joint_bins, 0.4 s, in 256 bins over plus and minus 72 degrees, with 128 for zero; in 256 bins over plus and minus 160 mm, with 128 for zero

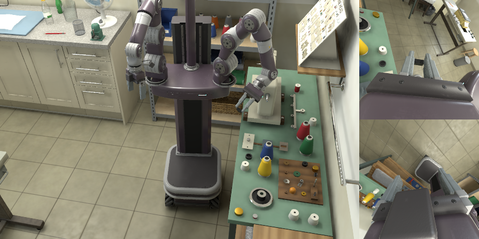R joints 15 -12 -1 136 0 50 30, 296 -247 332, 13 -3 -99, -70 -71 -7, 94. L joints 59 11 16 136 -114 -64 -140, 320 266 267, 59 -62 -52, -53 -78 32, 27. Torso joints 728. Base. Camera 1681 126 1418, -74 -9 -67, -8 100 -4

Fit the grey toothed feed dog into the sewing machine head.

127 128 128 128 128 128 129 255 128 129 128 127 128 128 128 0 128 58 71 146
